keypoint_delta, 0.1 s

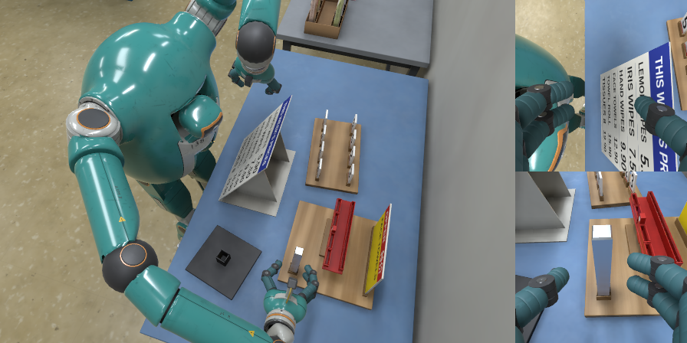R 84 797 224, 25 53 81, 96 -2 -29, 51, tips 0 -38 145, 12 31 146, -12 31 146. L -8 598 636, -2 88 48, 91 21 -35, 53, tips 0 39 146, 12 -32 146, -12 -32 146. Base. Camera 959, 0 85 53, 100 0 0

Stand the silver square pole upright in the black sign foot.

R501504501506494501493498503t500504500i500499500m500499500 L494500499496489521501499499t500495500i500501500m500501500
